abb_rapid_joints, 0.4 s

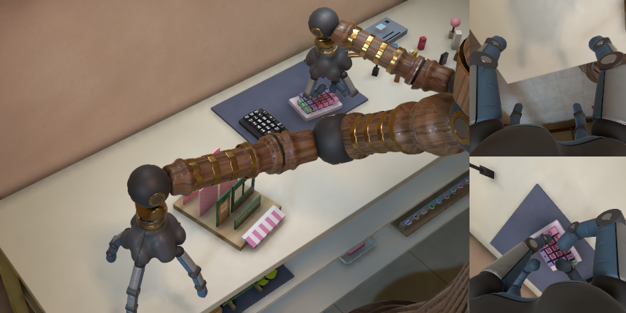R joints 94 17 -85 101 1 -107 -72, 488 -498 72, -13 -25 -96, 44 85 -29, 15, tips 0 -1 179, 34 0 132, 0 34 132, -34 0 132. L joints -42 45 87 98 -45 -98 39, 629 358 158, 0 0 -100, 0 -100 0, 195, tips 0 110 179, 110 0 179, 0 -110 179, -110 0 179. Torso joints 531. Base. Camera 151 1156 1469, 25 -65 -72, -92 -39 3
T_ROB_R: MoveAbsJ [94.1,16.6,-85.3,100.6,0.7,-107.0,-72.0], vmax, fine, tool0;
T_ROB_R: g_MoveTo 15.3;
T_ROB_R: Set_thumb [0.0,-0.6,178.6];
T_ROB_R: Set_index [34.2,0.1,132.0];
T_ROB_R: Set_middle [0.1,34.3,132.2];
T_ROB_R: Set_ring [-34.3,-0.2,132.0];
T_ROB_L: MoveAbsJ [-42.4,45.1,86.8,98.0,-45.5,-97.8,39.0], vmax, fine, tool0;
T_ROB_L: g_MoveTo 195.4;
T_ROB_L: Set_thumb [0.0,109.7,178.9];
T_ROB_L: Set_index [109.8,0.0,178.8];
T_ROB_L: Set_middle [0.0,-109.8,178.8];
T_ROB_L: Set_ring [-109.8,0.0,178.8];
Set_torso [530.7];
Set_base [0.0,0.0,0.0];

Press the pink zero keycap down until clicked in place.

T_ROB_R: MoveAbsJ [96.1,15.3,-87.3,97.3,-0.7,-103.4,-72.3], vmax, fine, tool0;
T_ROB_R: g_MoveTo 15.5;
T_ROB_R: Set_thumb [0.0,-1.2,178.7];
T_ROB_R: Set_index [34.2,0.0,132.3];
T_ROB_R: Set_middle [0.1,34.4,132.1];
T_ROB_R: Set_ring [-34.0,-0.3,131.6];
T_ROB_L: MoveAbsJ [-42.4,45.1,86.7,97.6,-45.6,-97.6,39.3], vmax, fine, tool0;
Set_base [0.0,-0.1,0.0];
